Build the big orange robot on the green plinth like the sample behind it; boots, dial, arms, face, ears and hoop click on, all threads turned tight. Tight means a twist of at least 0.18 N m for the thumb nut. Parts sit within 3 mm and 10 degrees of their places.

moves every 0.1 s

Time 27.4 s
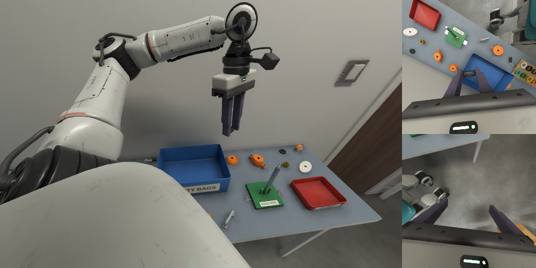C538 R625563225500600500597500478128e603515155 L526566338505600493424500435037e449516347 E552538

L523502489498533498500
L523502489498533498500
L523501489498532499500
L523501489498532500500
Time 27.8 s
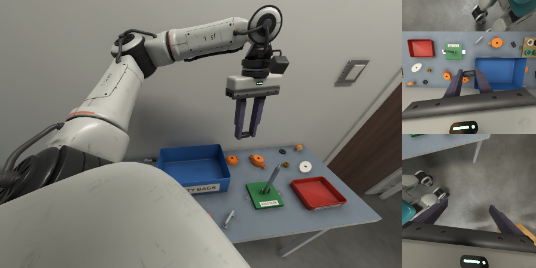C538 R625563225500600500597500478128e603515155 L536567333502599488402500479037e461515347 E552538

L523502489498532499500
L522502489497533499500
L522501490498533500500e533499494
L522501490498532501500e535497491
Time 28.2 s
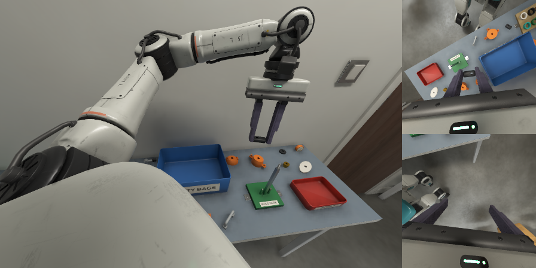C538 R625563225500600500597500478128e603515155 L546567328496599484404500528037e475515346 E552538

L522502490498532501500e535500490
L522502491498533501500e535501488
L522502491499533501500
L522501491499532501500
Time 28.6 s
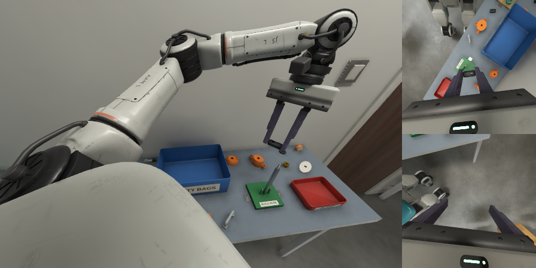C538 R625563225500600500597500478128e603515155 L555568324486598486429500570037e491515341 E552538

L522502491499532501500e533494479
L522502492499533501500e532493477
L522505492499532501500e532498477
L518523493500526502500e525511485
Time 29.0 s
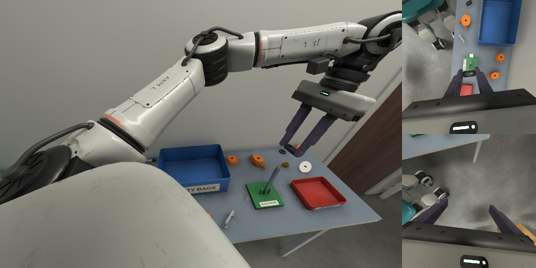C538 R625563225500600500597500478128e603515155 L565569320478597493470500595037e506514331 E552538

L513543496500519501500e517520494
L508557498500511500500
L503562500
L500562500
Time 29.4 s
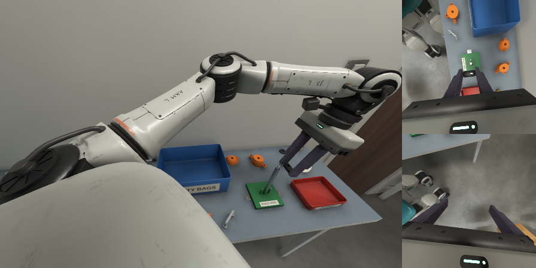C538 R625563225500600500597500478128e603515155 L569592319475597497488500599037e511524330 E552538

L500559500
L500547500
L500533500
L500517500
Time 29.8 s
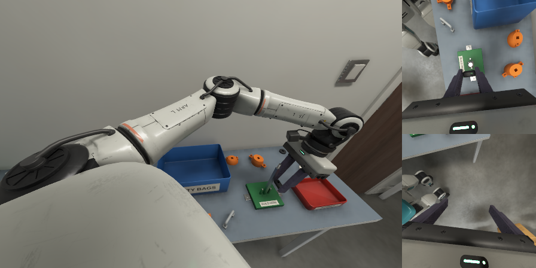C538 R625563225500600500597500478128e603515155 L569612319476597497488500599037e512535332 E552538

hold
hold
hold
hold
L495502500
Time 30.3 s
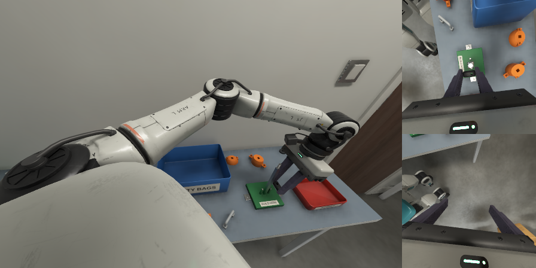C538 R625563225500600500597500478128e603515155 L569614319476597497488500599037e512536332 E552538

L491504500500501500500
L491505500499501499500
L494505500
L497506500
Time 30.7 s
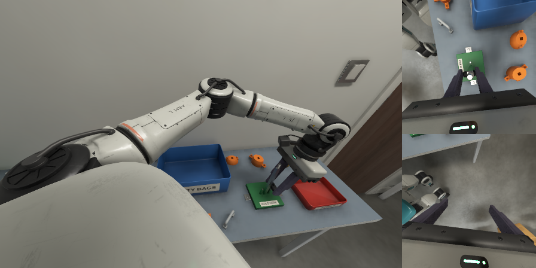C538 R625563225500600500597500478128e603515155 L565616319477597497488501599037e508536335 E552538

L499507500
L500508500
L500509500
L500514500
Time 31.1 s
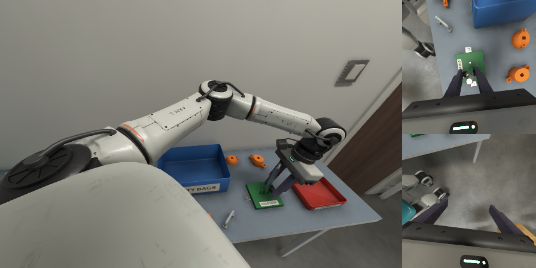C538 R625563225500600500597500478128e603515155 L565619319477597497488500599037e508538335 E552538

L500518500
L500517500
L500513500
L500507500
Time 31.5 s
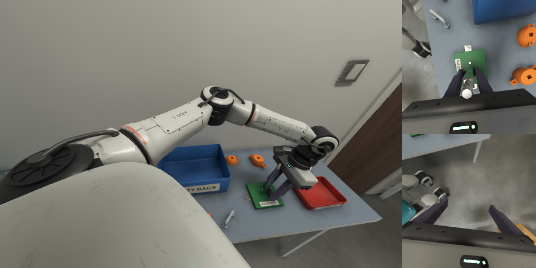C538 R625563225500600500597500478128e603515155 L565626319477597497488501599037e509541334 E552538

hold
hold
L500500500
L500500500500500500512
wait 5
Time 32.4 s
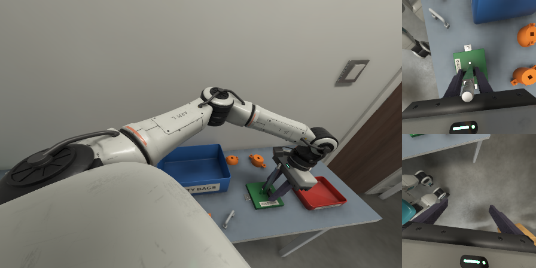C538 R625563225500600500597500478128e603515155 L565626319477597497489501599037e509542334 E552538

hold
hold
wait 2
L500501500500499501460
L500501500500499501460
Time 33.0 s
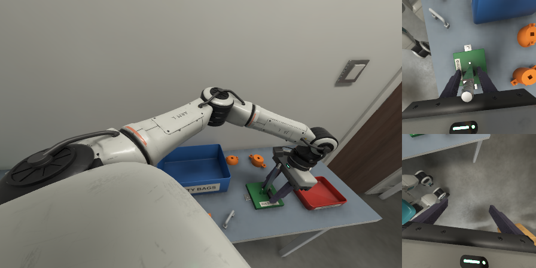C538 R625563225500600500597500478128e603515155 L565626319476597497488501599049e510542334 E552538

L500500500500500500460
hold
hold
hold
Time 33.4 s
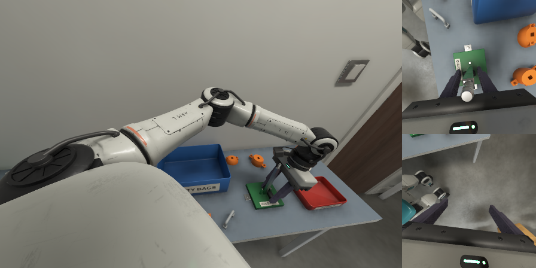C538 R625563225500600500597500478128e603515155 L565626319476597497488501599045e510542334 E552538

L500500500500500500460
L500500500500500500490
L500500500500500500490
L500500500500500500490
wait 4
L500504500
L500507500
L500507500
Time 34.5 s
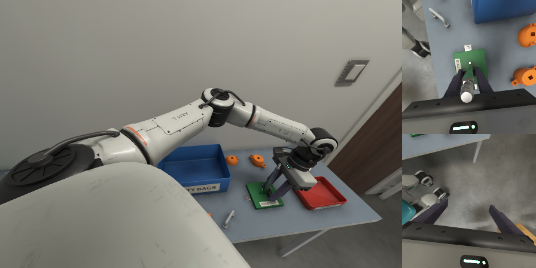C538 R625563225500600500597500478128e603515156 L565627319476597497488501599037e510542334 E552538

L500508500501500501500
hold
L500506500500500500500
L500503500
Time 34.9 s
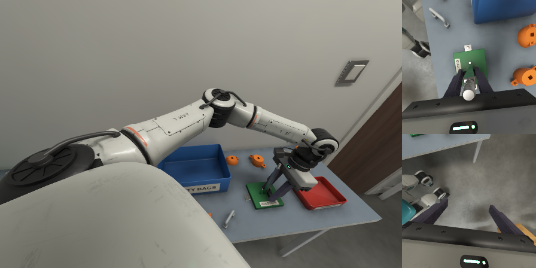C538 R625563225500600500597500478128e603515156 L566627320476597497488500599037e510542334 E552538

L500500500
hold
hold
hold
hold
